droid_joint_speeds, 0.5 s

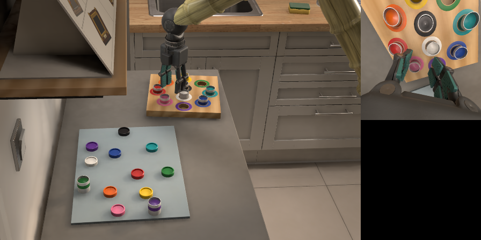R joints 154 21 -40 94 2 -54 -79, 590 -721 949, 0 -1 -100, -56 83 0, 50. Torso joints 469. Camera 1083 715 1833, -28 -78 -56, -95 32 3

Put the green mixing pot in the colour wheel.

[-0.22, -0.25, 0.19, -0.10, 0.25, -0.07, 0.41, 0.55, -0.001]
